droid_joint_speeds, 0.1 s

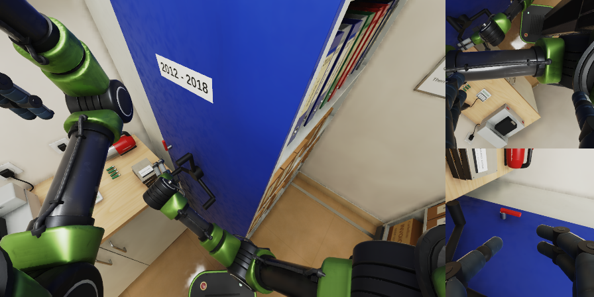R joints -57 21 101 -27 -96 14, 530 244 621, 87 39 -29, 13 37 92, 42, tips 0 -30 146, 12 29 147, -12 29 147. L joints 7 92 121 5 107 -4, 231 252 1079, 0 0 -100, -100 0 0, 126, tips 0 75 145, 12 -74 147, -12 -74 147. Torso joints 761. Camera 113 0 1205, 67 -2 -74, -3 -100 0

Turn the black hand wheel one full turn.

[-0.04, -0.07, 0.01, -0.30, 0.27, 0.21, 0.67, 0.000, 0.000, 0.000, 0.000, 0.000, 0.000, 0.000, 0.000, 0.000, 0.00, 0.00, 0.00, 0.00, 0.00, 0.00, 0.00, 0.000, 0.000, 0.000, 0.000, 0.000, 0.000, 0.000, 0.000, 0.000, 0.000]
